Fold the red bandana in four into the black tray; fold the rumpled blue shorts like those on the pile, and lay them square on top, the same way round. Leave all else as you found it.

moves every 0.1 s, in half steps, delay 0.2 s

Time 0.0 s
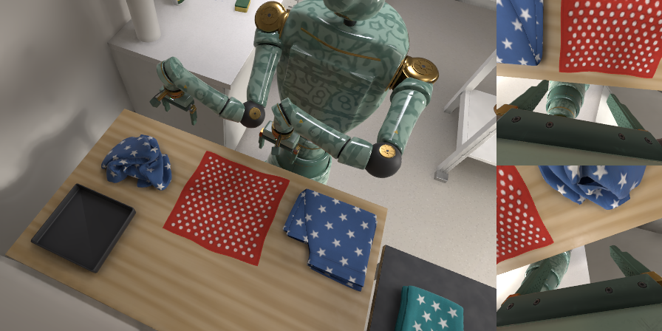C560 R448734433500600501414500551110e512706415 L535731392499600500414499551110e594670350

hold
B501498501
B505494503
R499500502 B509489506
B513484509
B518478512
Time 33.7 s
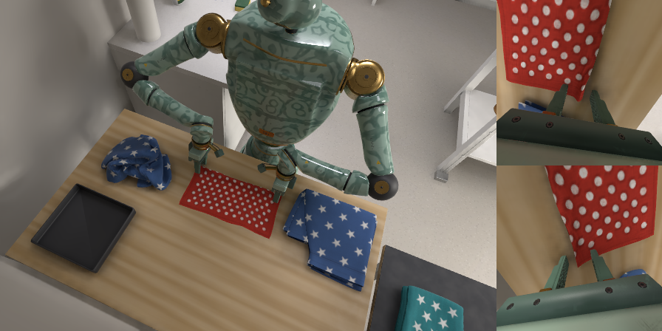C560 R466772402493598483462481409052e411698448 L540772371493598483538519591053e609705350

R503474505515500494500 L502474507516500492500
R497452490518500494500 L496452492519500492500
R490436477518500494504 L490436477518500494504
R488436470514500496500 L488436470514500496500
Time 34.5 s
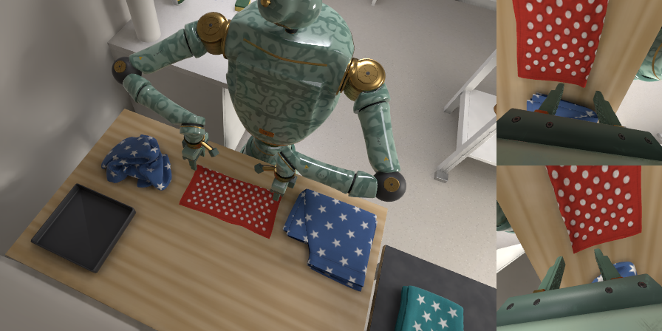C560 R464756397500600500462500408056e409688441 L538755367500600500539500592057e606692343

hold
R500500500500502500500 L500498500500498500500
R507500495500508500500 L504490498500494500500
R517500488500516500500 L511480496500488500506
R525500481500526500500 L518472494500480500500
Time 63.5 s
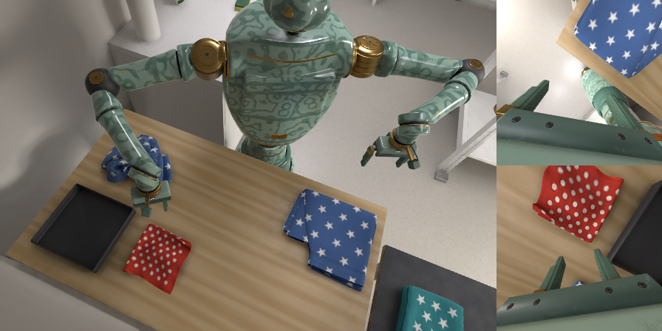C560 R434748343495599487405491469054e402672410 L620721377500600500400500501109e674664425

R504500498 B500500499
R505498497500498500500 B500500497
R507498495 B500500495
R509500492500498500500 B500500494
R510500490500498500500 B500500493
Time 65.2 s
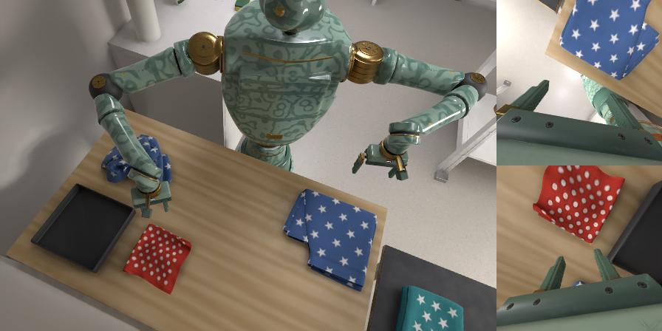C560 R435748343495599488406491468054e403678411 L610721367500600500401500513109e669664408

R535498472500492500500 B500500478
R536498470499490502500 B500499477
R536500470497490500500 B500499477
R535500469498490499500 B500499477
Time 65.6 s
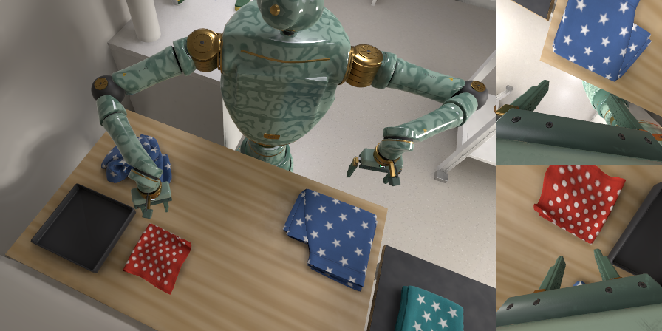C560 R435748343494599488406491468054e404681412 L605721362500600500402500519109e666664399

R539498467500490500500 B500499476
R540498468500490500500 B501499476
R540500468500490500500 B501500476
R539500467500490500500 B500500476
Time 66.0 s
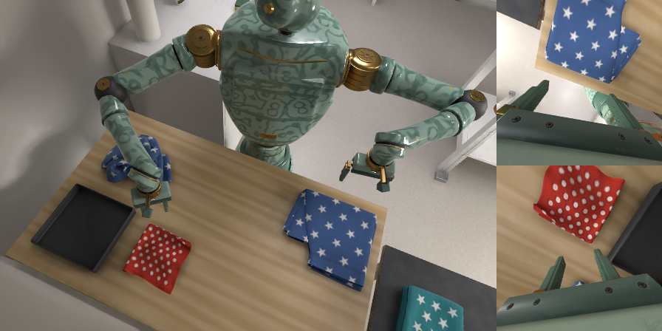C560 R435748343495599487406491468054e405683413 L597721357500600500404500527109e662664390

R539498467500490500500 B500499476
R540498468500490500500 B500499475
R539500467500490500500 B500499475
R539500467499490502500 B500499476
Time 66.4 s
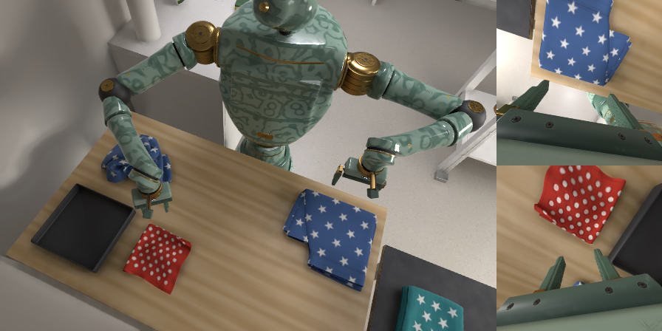C560 R435748343495599488406491468054e407685414 L589720353500600500406500534109e657664380

R540498468497490500500 B500499476
R539498470498492499500 B500499476
R538498469500492500500 B501499476
R536498467500490500500 B501500477
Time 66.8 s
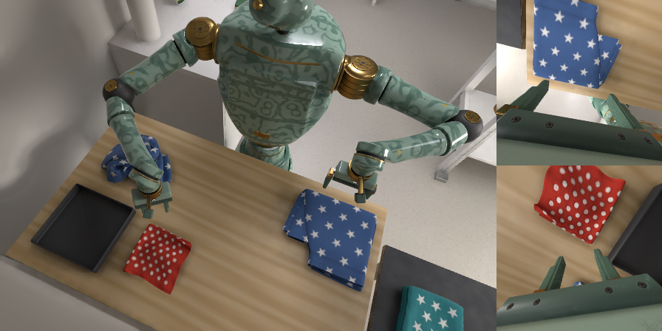C560 R435748343495599487406491468054e409686416 L583721349500600500408500540109e651664372

R536498467500490500500 B500500477
R535498472500492500500 B500499478
R535498474499492502500 B500499479
R531500474499492502500 B500499480
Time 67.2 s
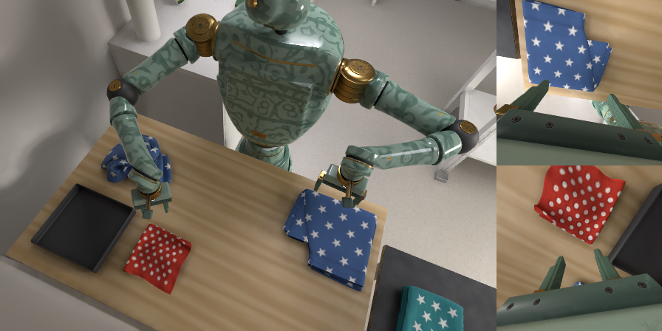C560 R435748342495599488406491468054e412687417 L575721346500600500411500546109e645664364

R531500474500492500500 B500499481
R531498476498492499500 B500500482
R529498477498492499500 B500500482
R527498478500494500500 B500500483
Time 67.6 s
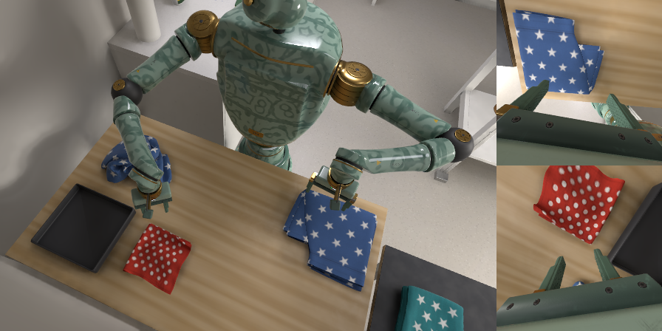C560 R435748343495599487406491468054e415688418 L568721344500600500415500552109e639664357

R525498479500494500500 B500499485
R522500482500494500500 B501499486
R520498485500494500500 B501500487
R518498484 B500500488
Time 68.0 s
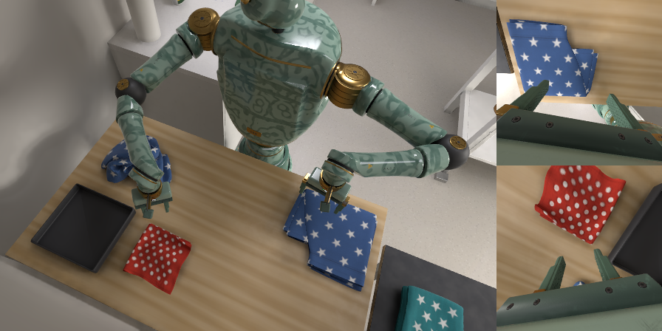C560 R435748343495599488406491468054e417688418 L562721342500600500417500556109e634664352

R518498486499496502500 B500500490
R516498490 B500500491
R513500490498496499500 B500499492
R509500492 B500499493
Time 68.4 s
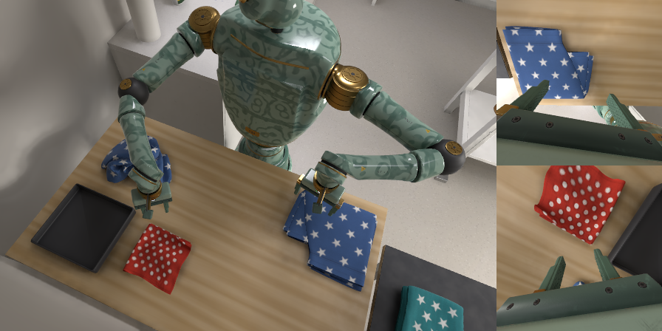C560 R435748343494599487406490468054e419688419 L559721341500600500419500559109e631664349

R507500495500498500500 B500500495
R505498497 B500500497
R504498498 B500500498
hold
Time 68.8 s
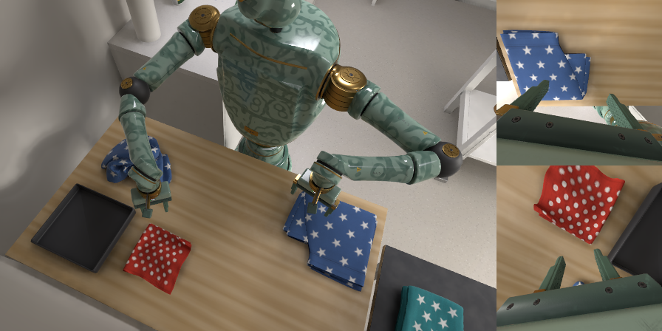C560 R435748343495599487406491468054e420688419 L557721341500600500420500560109e629664348

R500500500
hold
hold
hold
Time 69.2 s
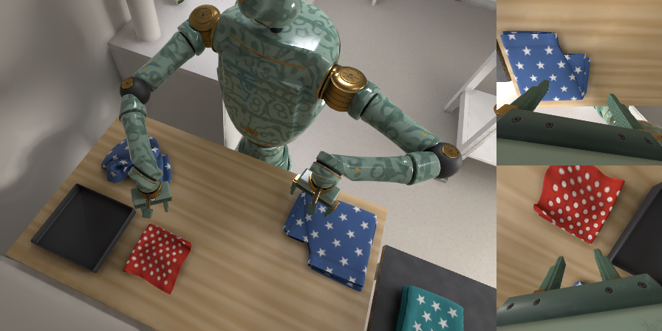C560 R435748343495599487406491468054e420688419 L557721341500600500420500560109e629664348

R500500500500496500500 L484504498499508502497
R500498500500494500500 L467508494498516503489
R500498500499490502500 L450512489495524503500
R500500500499488502500 L438516484493530505493
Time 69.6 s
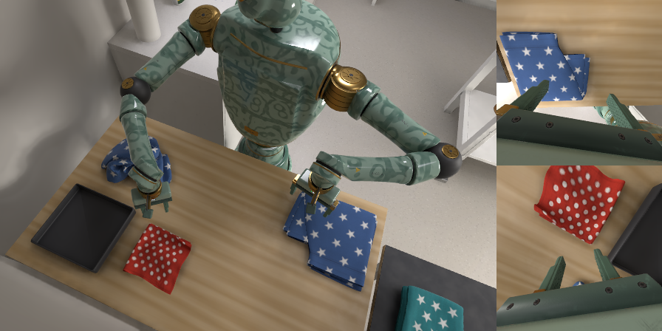C560 R435748343495599487406491466054e420688419 L554721341499600500423499563098e626664345

R499500502500486500500 L434518484494532508500
R502498501500486500500 L434518484494532508493
R502498501499486502500 L436520485492534507500
R500500500499486502500 L436520488492534507495
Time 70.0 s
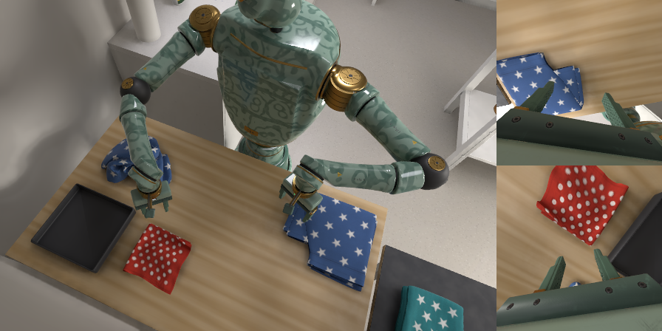C560 R435748342496599486410490457054e420689420 L539725337494600496441500581084e615667338

R500500500499488502500 L436522488494534508500
R502500501500488500500 L437522486494532508494
R502498501500486500500 L440522486494532508500
R500498500499486502500 L439524487494534508495
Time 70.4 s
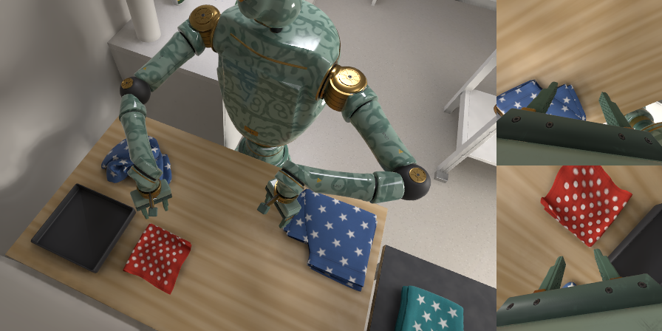C560 R435748342496599485415489449054e419689420 L527730334489599494460501592073e604671333

R500500500499484502500 L437526486492534507500
R500502500499482502500 L434528486492532507495
R497506500497476500500 L428532484493530505500
R496510499497472500497 L424538483493530505495
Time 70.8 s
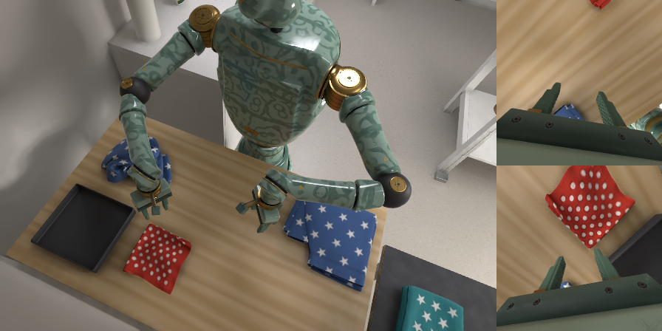C560 R435748342497599484421488439054e419690421 L513735331483598493484504599063e594677331

R491516498499470502500 L421542484493530505500
R488522496499470502500 L424544483493530505496
R487526494499470502500 L426544485492530507500
R484530495499470502500 L427546486492530507497
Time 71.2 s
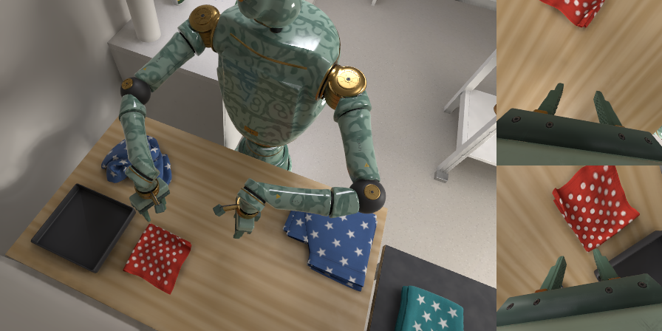C560 R434751342500598483436487424051e419692422 L497744328479597493506508599054e579684330

R484528495498472503500 L436544488493528505500
R485526496498476503500 L446538488495524503500
R490520497499482502500 L459528491496518505500
R494514498500488500500 L474520495496512505500
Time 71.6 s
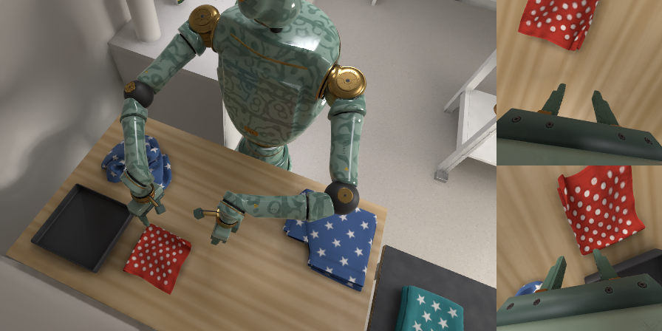C560 R430758340503598482456485412051e421695422 L480755324474596495529513595051e567691333

R497506498 L487510497
hold
hold
R500500503
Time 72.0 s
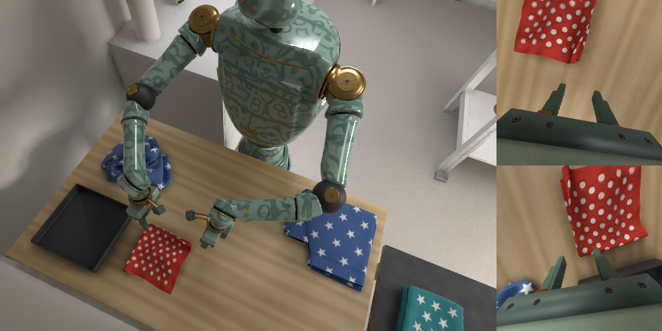C560 R429760340504598482461485409051e422696421 L477758324472596495534515593051e563693335

hold
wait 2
R500498503
hold
hold
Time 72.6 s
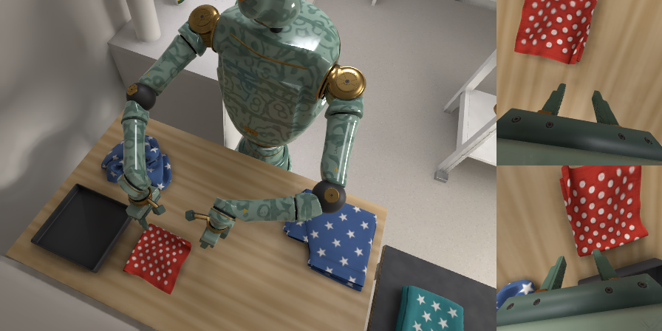C560 R429760340504598482460485409051e422696421 L477758324472596495534515593051e564693335

hold
R500498500500500500497 L487500500
R500500497 L472500503498500499497
L455502505
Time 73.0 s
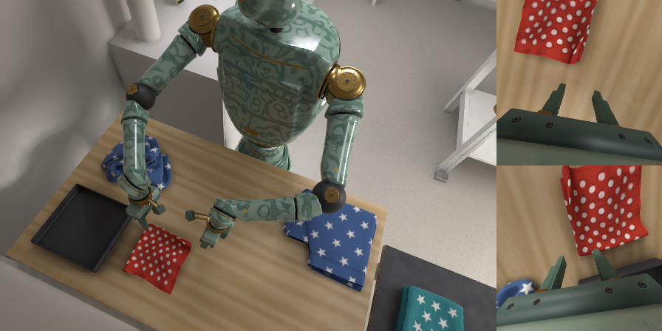C560 R429760340504598482460485409050e422696421 L476758324472596495534515593051e562693335

R500502497 L447504506500500497500
R500506497 L443508504500500497500
R498510496 L446514503497500498500
R498518496 L455526502
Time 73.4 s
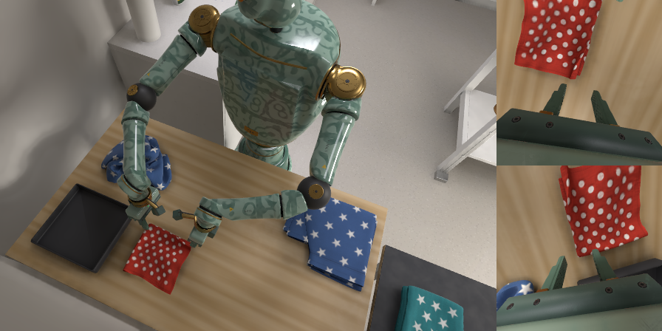C560 R428762339504598482460485409048e423696421 L463760325474596495534515593048e550694339

R499528494497498500497 L466538498498500499500
R500536497 L480544497
R498536499500500500500 L491542498
R500530500 L497530500
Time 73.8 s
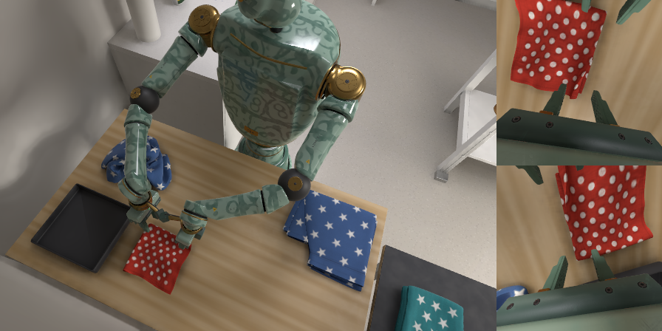C560 R428768338504598481461484409045e426698419 L457768325475597494535515593048e539697346

R502520501 L502518501
R502510501 L502508501
hold
hold
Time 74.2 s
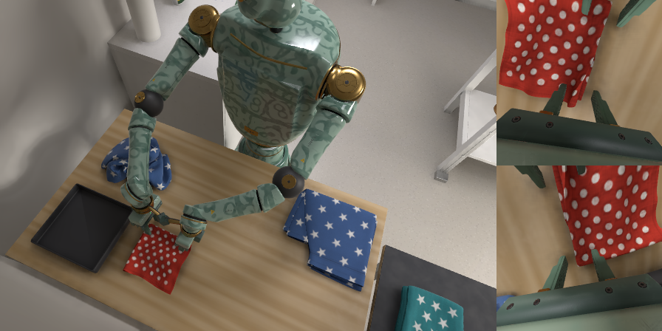C560 R428772338504598482461485409045e428700418 L457772325475597494535515593048e538699348

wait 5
R500500497500500500495 L498498499500500500493
R498502496500500500488 L498500496500500500486
R499502494 L499500494
R498500496500500500493 L499500494500500500493
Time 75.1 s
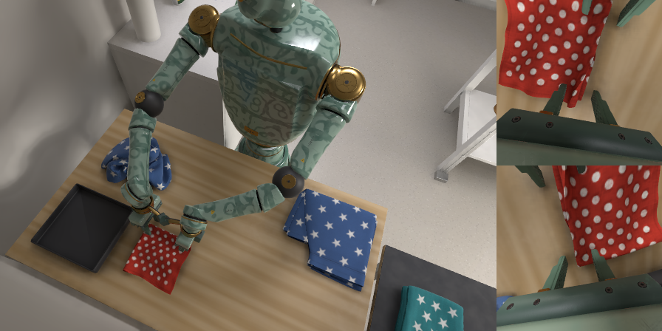C560 R428773338504598482461485409033e429700418 L456772324475597494535515593034e537699348

R499498494 L498500496
R499500494499500502493 L498500496500500500493
R499500494 L497500495
R497500495500502500493 L498500493500500500493
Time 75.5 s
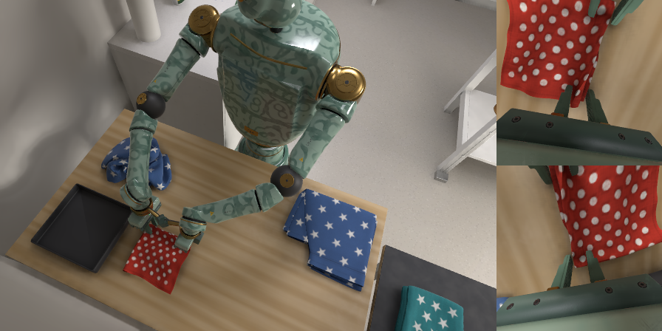C560 R428773337504598482461485409019e430700416 L456772323475597494535515593020e536699349

R497498495 L499500494
R498500496500500500495 L499500494498500499495
R498502496 L498500493
R498504496500500500495 L498502493500500500494
